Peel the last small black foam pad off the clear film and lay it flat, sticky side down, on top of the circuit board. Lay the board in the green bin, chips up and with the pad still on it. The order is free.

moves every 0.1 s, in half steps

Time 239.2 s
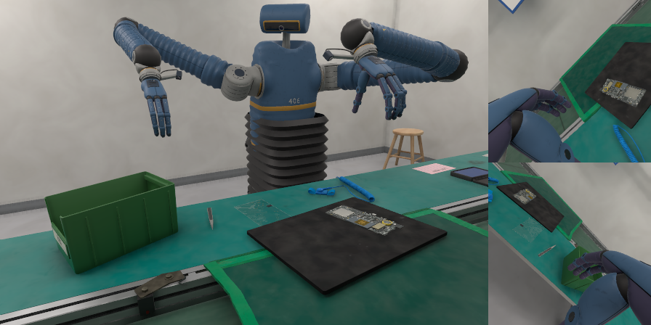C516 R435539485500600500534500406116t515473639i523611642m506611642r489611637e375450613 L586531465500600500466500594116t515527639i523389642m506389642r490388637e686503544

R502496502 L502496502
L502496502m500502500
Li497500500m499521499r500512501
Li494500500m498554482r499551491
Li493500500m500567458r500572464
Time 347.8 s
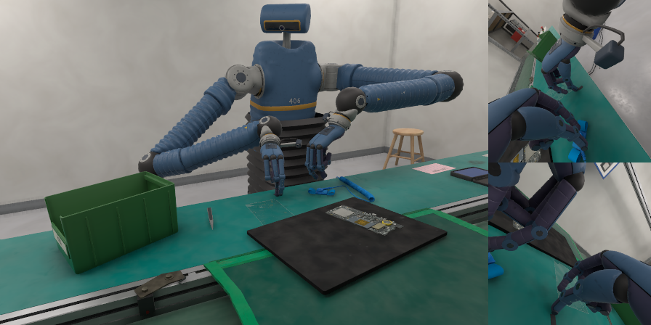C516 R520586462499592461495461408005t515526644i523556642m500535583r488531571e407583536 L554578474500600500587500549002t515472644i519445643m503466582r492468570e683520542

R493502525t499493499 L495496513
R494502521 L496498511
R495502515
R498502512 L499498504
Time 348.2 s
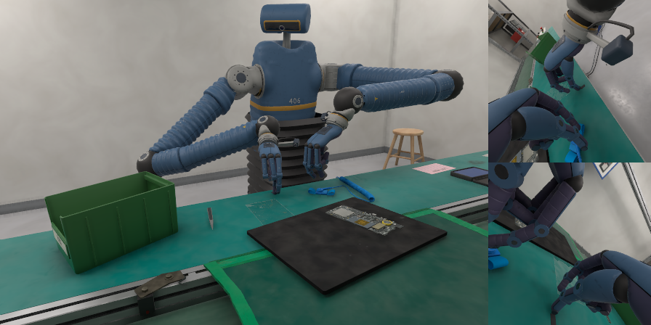C516 R518586466499592461495461408004t515526644i523556642m500535583r488531571e405582538 L553578475500600500587500548002t515472644i519445643m503466582r492468570e683520542

R498502510
hold
hold
hold
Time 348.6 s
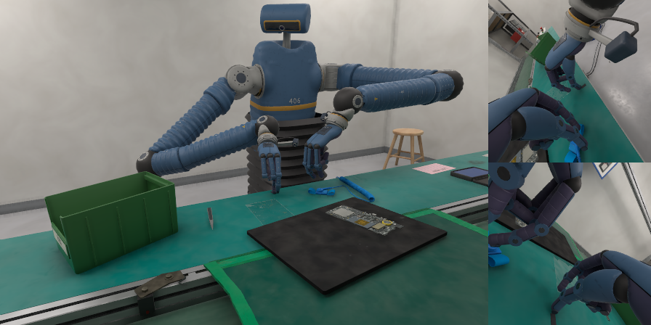C516 R518586467499592461495461408004t515527644i523556642m500535583r488531571e405582539 L553578475500600500587500548002t515472644i519445643m503466582r492468570e683520542

R499502506500502502500
R496502509500504502500
R496502511
R497502514i499500500
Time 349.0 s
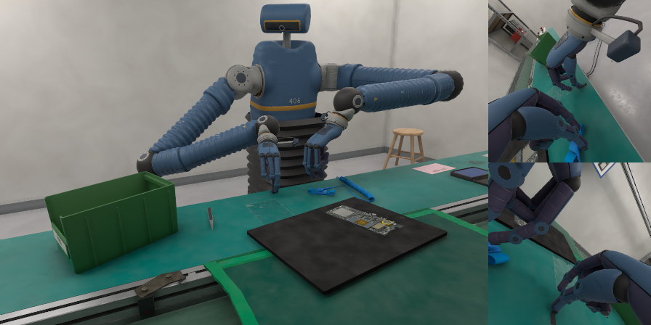C516 R517586468497592461494461408004t515527644i523556642m500535583r488531571e405582539 L553578475500600500587500548002t515472644i519445643m503466582r492468570e683520542

R497502514
R498502512t498491499
R498502510
R498502508
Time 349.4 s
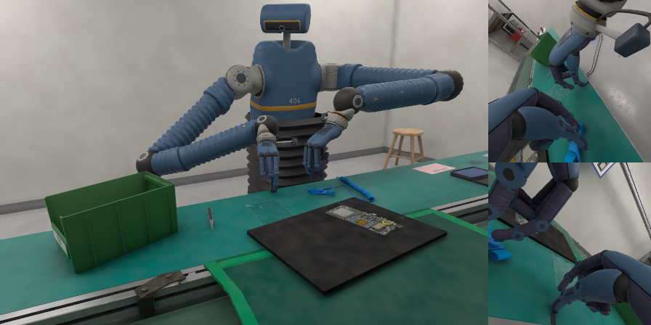C516 R517586470497592461494461408004t515527644i522557642m500535583r488531571e404582540 L553578475500600500587500548002t515472644i519445643m503466582r492468570e683520542

hold
hold
hold
R499502504t498490499
R499502506i500499500
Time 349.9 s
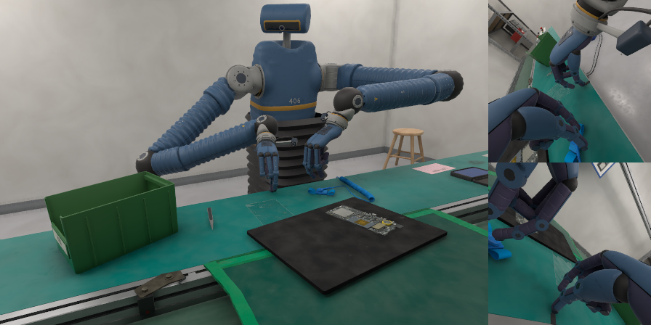C516 R517586471497592461494461408004t515527644i522557642m500535583r488531571e404582540 L553578475500600500587500548002t515472644i519445643m503466582r492468570e683520542

R499502506
R499502506
R499502506
Li500501500
